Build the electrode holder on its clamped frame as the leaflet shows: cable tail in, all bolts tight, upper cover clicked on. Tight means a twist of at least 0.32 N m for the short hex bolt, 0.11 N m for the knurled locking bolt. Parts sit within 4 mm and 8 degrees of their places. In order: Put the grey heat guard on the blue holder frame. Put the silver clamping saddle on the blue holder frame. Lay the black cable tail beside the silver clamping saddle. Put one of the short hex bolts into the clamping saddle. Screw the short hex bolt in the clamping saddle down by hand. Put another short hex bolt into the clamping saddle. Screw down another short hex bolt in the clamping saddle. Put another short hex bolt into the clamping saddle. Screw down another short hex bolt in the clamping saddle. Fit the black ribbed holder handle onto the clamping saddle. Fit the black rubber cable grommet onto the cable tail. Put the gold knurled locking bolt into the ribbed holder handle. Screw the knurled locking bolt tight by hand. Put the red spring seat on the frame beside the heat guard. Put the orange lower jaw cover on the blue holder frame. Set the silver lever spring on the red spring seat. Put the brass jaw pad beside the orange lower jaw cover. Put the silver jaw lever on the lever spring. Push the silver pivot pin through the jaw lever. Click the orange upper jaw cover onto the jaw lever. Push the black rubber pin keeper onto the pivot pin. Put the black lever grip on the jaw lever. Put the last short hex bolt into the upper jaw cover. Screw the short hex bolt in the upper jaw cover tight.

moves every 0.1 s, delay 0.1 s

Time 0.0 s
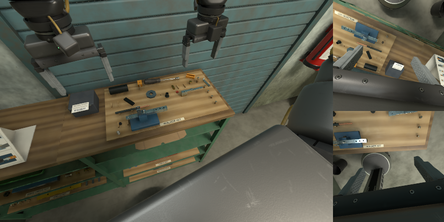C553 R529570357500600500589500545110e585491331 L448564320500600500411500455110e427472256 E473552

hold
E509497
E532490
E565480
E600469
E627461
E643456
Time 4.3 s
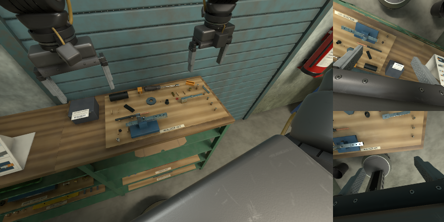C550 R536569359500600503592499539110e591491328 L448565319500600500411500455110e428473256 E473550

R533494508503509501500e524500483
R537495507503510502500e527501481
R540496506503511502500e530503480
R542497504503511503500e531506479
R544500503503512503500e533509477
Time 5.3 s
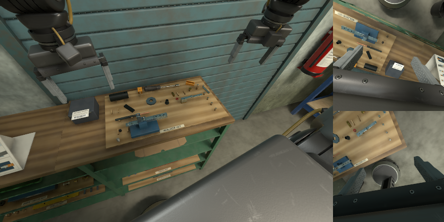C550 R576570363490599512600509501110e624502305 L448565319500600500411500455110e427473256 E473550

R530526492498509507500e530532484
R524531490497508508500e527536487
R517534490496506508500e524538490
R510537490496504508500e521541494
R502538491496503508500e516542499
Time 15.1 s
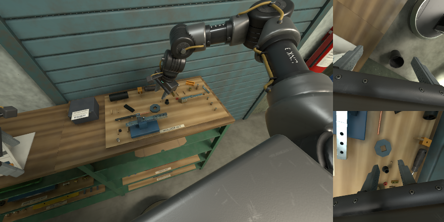C550 R493620375465592515442466574028e577539356 L385606291500600500564500423110e359512240 E473550

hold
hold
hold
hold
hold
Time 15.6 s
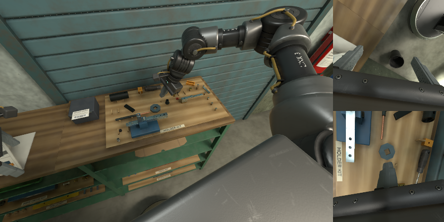C550 R494620375462592514444466575000e579539356 L385606291501600500564500423110e360512240 E473550

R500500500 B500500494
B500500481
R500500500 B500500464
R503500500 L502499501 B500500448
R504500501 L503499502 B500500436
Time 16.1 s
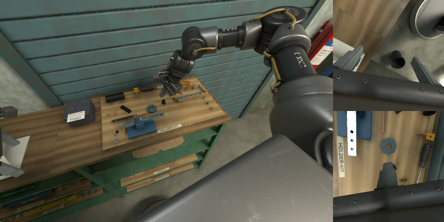C550 R494620375463592514444466575000e579539356 L385606291501600500564500423110e361512240 E473550

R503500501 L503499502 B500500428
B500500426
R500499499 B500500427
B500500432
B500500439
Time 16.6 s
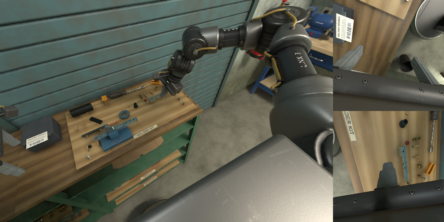C550 R494620375462592514444466575000e579539355 L385606291500600500564500423110e360512240 E473550

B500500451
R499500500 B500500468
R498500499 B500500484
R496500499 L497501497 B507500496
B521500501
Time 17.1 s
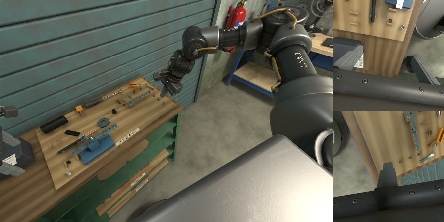C550 R494620375462591513444466575000e578539355 L385606291500600500564500423110e360512240 E473550

R498500501 B533500501
B535500501
B526500501
B511500504
L503496493 B501500512
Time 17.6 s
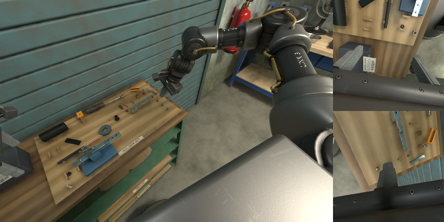C550 R494621374463592513444466575000e580539353 L385606290501600499564499423110e361512237 E473550

B499500527
R502495492 B499500544
R497500500 L498500499 B499500557
R494506506 L495505505 B500500568
B501500573
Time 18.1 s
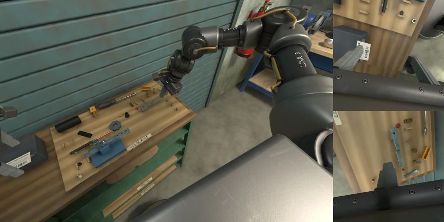C550 R493619375462591514444465575000e577539358 L384605291500600501564500423110e359513241 E473550

L499500499 B501500578
R501496495 B500500577
B499500572
B499500564
B500500554
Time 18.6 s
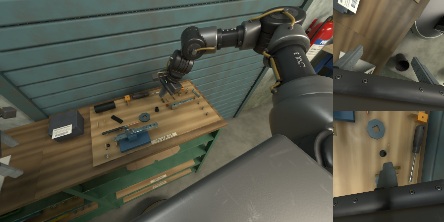C550 R493619375462592514444466575000e578539357 L385606291500600500564500423110e360513240 E473550

R502501502 L502500502 B501500540
L502499501 B500500525
hold
R503499500 L502499501
hold
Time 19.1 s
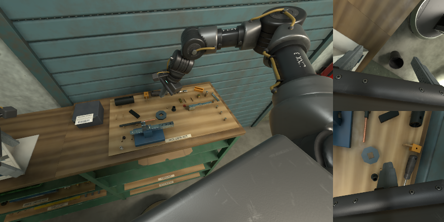C550 R494620375462592514444466575000e579539356 L385606291501600500564500423110e360512240 E473550

hold
hold
R499500499
hold
hold
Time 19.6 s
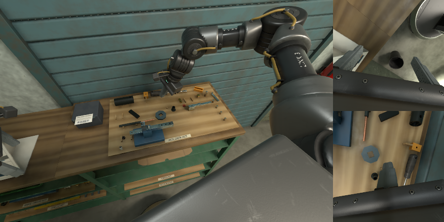C550 R494620375462592514444466575000e579539356 L385606291500600500564500423110e360512240 E473550

hold
hold
R498504497502500494500
R496509492504501487500
R493515488507502479500
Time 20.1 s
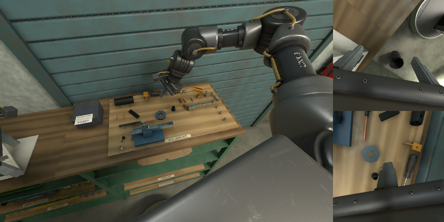C550 R494620374465592514443467575000e577539356 L385606291500600500564500423110e360512240 E473550

R492519485509502473540
R491521483510502468540e396483494
R492520482510503467540e384481480
R492518482511503467540e384488467
R493515483511502469540e392500457
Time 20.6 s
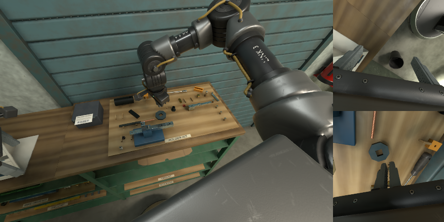C550 R490630367508596527434485574013e536532355 L385606291500600500564500423110e360512240 E473550

R494512486509502475540e415507458
R496507491506502483527e442506465
R499504496503501491500e470504480
Re489501492
hold
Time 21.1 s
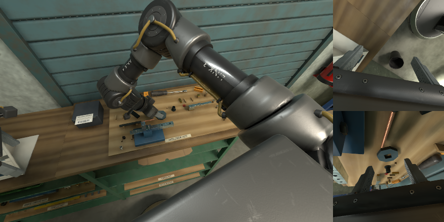C550 R488635361543582538433500575069e499534338 L385606291500600500564500423110e360512240 E473550

hold
hold
R504509503
R509518508
R513524511
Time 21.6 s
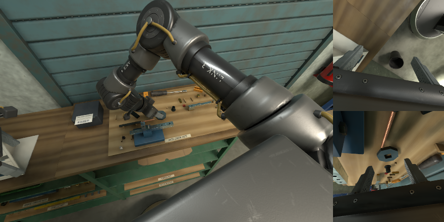C550 R488636362543582538433500574069e499534339 L385606291500600500564500423110e360512240 E473550

R512523511
R510519509
R506512506
R503506502
hold
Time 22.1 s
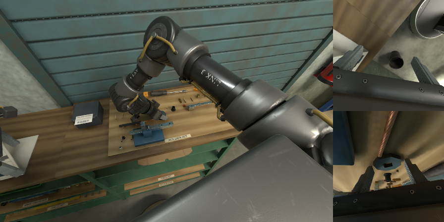C550 R493646366543582538433501574069e501542342 L385606291500600500564500423110e360512240 E473550

hold
R500500500500500500460
R500500500500500500460
R500500500500500500460
R500500500500500500460
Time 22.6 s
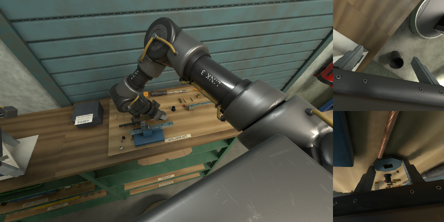C550 R493646366543582538433500574057e501543342 L385606291500600500564500423110e360512240 E473550

R500500500500500500490
R500500500500500500490
R500500500500500500490
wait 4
R501490500
R501478500
R500466501
R500459499499500501500e509465498
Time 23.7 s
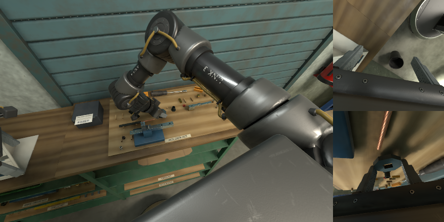C550 R493639366543582539433500574056e503536342 L385606291500600500564500423110e360512240 E473550

R503451498498501505500e521453500
R506448494496502510500
R512463490493505520500
R516483485490507529500
R518497483488508534500e608498531
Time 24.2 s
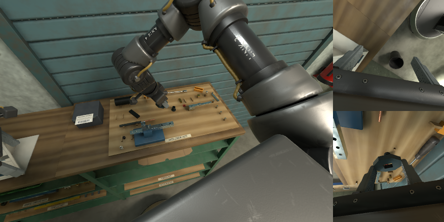C550 R497620363523593530438490578056e528516348 L385606291501600500564500423110e360513240 E473550

R518501482487507536500e619518526
R517501481486508536500
R517500480484508535500
R517499479482507533500
R518499480480506532500
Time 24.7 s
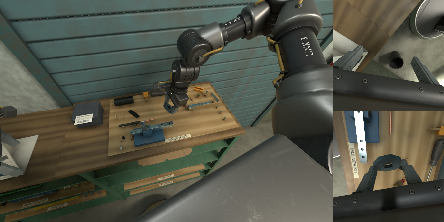C550 R504620354473596509457479588056e573525354 L385606291501600500564500423110e360512239 E473550

R519497481478506532500
R519498481477506532500e581545458
R519505482478506531500e566543457
R517515484481505527500e545538465
R513532490487504518500
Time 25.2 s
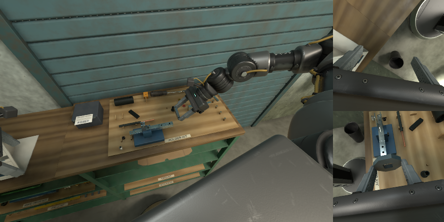C550 R514621344426565483475497597056e620551334 L385606291500600500564500423110e359513240 E473550

R505542496494502509500
R495536498
R489520497
R490507497
R496502498
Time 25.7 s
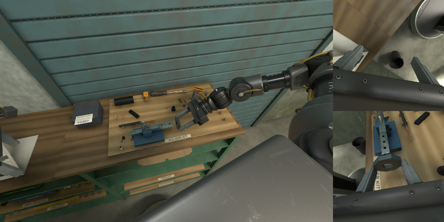C550 R512634342420557481476500597056e618558336 L385606291500600500564500423110e360512239 E473550

hold
hold
hold
R494499499
R490498498
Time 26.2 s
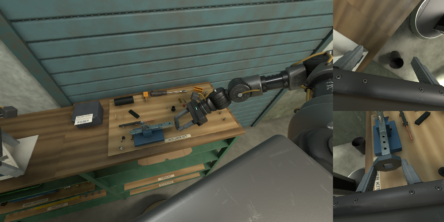C550 R512634342420558481477500597056e617559336 L385606291500600500564500423110e360512239 E473550

R491498498
hold
hold
hold
hold
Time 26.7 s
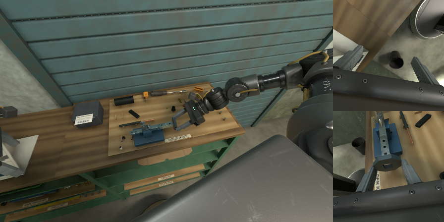C550 R509634342420558481477500597056e615559338 L385606291500600500564500423110e360512240 E473550

R499500499
R497500499
R496500499
R496500499
R496500499
R496500499
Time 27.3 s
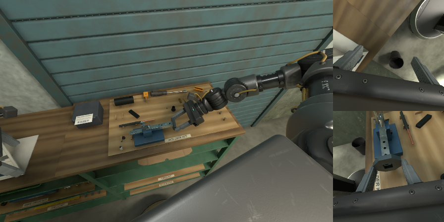C550 R508634341421558481477500597056e615559339 L385606291500600500564500423110e360512240 E473550

hold
hold
hold
R491500497
R481500495
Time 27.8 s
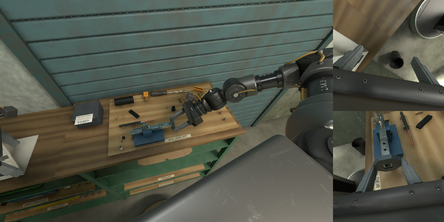C550 R507634341420558481477500597056e614559339 L385606291500600500564500423110e360512240 E473550

R472499493
R469499493
R468500492
R469500492
R472500492
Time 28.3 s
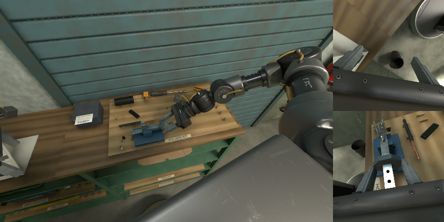C550 R493634338421558481476500597056e604562346 L385606291500600500564500423110e360512240 E473550

R478499494
R487499497
hold
hold
hold
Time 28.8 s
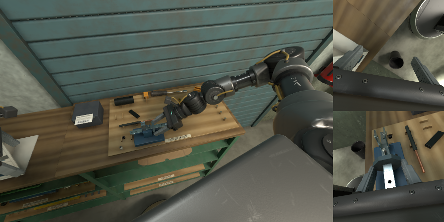C550 R485634336421558481477500597056e596563350 L385606291500600500564500423110e360512240 E473550

R500500500
hold
R499500500
R499500499
R498500499
R496500499
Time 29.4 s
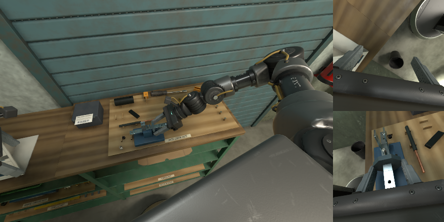C550 R485634336421558481477500597056e596564350 L385606291500600500564500423110e360512240 E473550

R496500499
R496500499
hold
R500500500
hold
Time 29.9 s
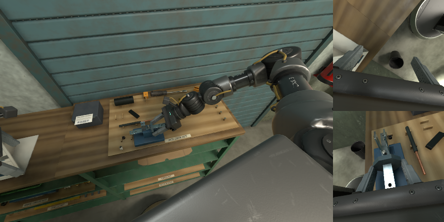C550 R483634335421558481477500597056e594564351 L385606291500600500564500423110e360512240 E473550

hold
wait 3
R500500499500500500510
R500500499500500500507
hold
R500500500
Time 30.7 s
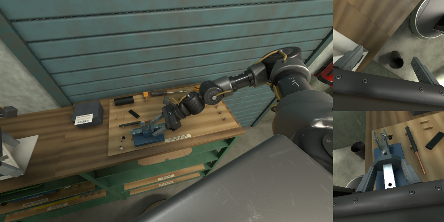C550 R484634335420558481477500597057e595564350 L385606291500600500564500423110e360512240 E473550

hold
hold
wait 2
R508494502
R516486504
R520473507499501499500
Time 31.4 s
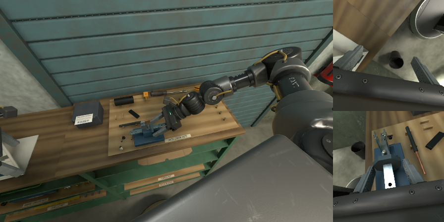C550 R486633336420558481477500597063e598562349 L385606291500600500564500423110e360512240 E473550

R521466510498503497500
R529475523494509490500
R540490537490515484462e521475487
R547502546488519480500e516477490
R550504547487519479500e510479493
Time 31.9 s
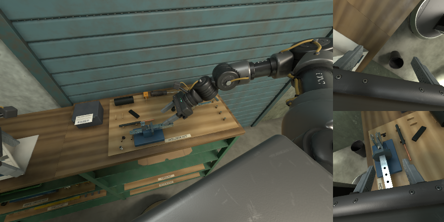C550 R498623345426565485488509599063e607553344 L385606291500600500564500423110e360513240 E473550

R551505547487519479500e505483496
R550504546487520479500e498484500
R550504545488521479500e493485503
R550503546490522480500e489485505
R551504547493523480500
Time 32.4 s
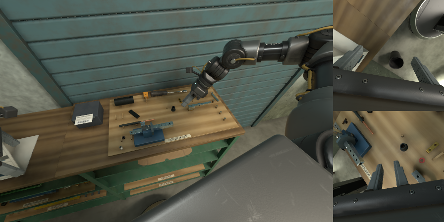C550 R523625367448585490528528592025e610545342 L385606291500600500564500423110e360513240 E473550

R552503548495524480500
R551503547497525481500
R551502547498526481500
R551502546498526481500e474490513
R551502546498525481500e467491516
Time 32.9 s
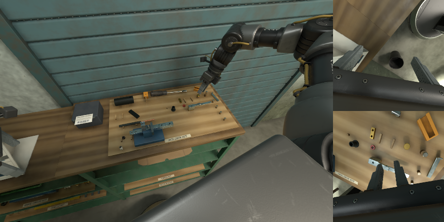C550 R549626390474596498570521569025e604540345 L385606291500600500564500423110e360512240 E473550

R548507543499523482500e464498517
R540513536499520485500e463506517
R525518523500513490500e472512513
R512519511500506495500e484515508
R503514502
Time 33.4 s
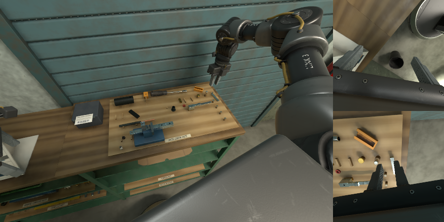C550 R570631409499600499592501538025e587542353 L385606291500600500564500423110e360512239 E473550

hold
hold
R500500500
hold
R500506500
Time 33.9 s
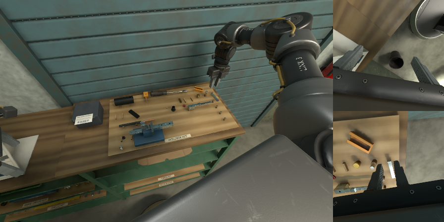C550 R570634409500600499593500538025e587543354 L385606291500600500564500423110e360512240 E473550

R500516500
R500525499501499499500e501518502
R500529500e500522502
R500526500
R500520500
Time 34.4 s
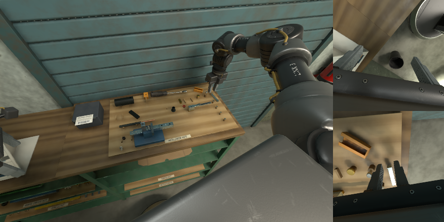C550 R570645409501600500592499539025e586551355 L385606291500600500564500423110e360513240 E473550

R500510500
hold
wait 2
R500500500500500500475
hold
hold
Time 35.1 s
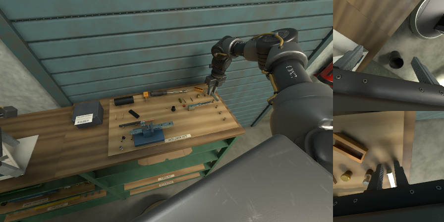C550 R570648409501600500592499539025e586553355 L385606291500600500564500423110e360512240 E473550

hold
hold
hold
hold
hold
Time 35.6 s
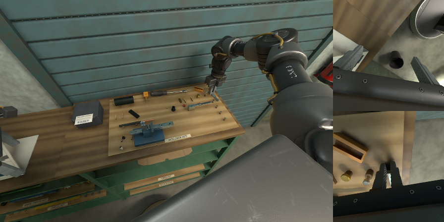C550 R570648409501600500592499539010e586553355 L385606291500600500564500423110e360512240 E473550

R500489500
R499478499
R498466498500496501500
R497463494500490500500
R493472489500478500500
R490487484499468500500
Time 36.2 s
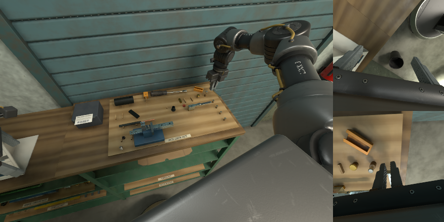C550 R569635408500600501588499547010e590544353 L385606291500600500564500423110e360512240 E473550

R489497482499462500500e507489496
R488498482499461500500e506488496
R488498481500461500500e506489496
R488498481500461500500e507494496
R489497481500462500500e508498496
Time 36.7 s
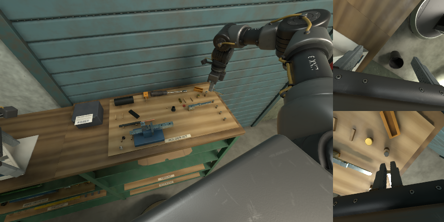C550 R564633400500600500548500588010e593540351 L385606291500600500564500423110e360513240 E473550

R489497481500462500500e506498497
R489498481500462500500e505496497
R488498481499461500500
R488497482499461500500
R488497481500461499500
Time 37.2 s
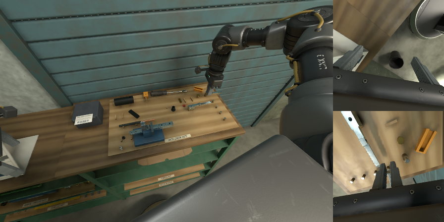C550 R558631390500600500476500597010e596537349 L385606291500600500564500423110e360512240 E473550

R488497481500461500500
R489497481500462500500e502501499
R489498482499462500500
R488498481500461500500
R488497482500461500500
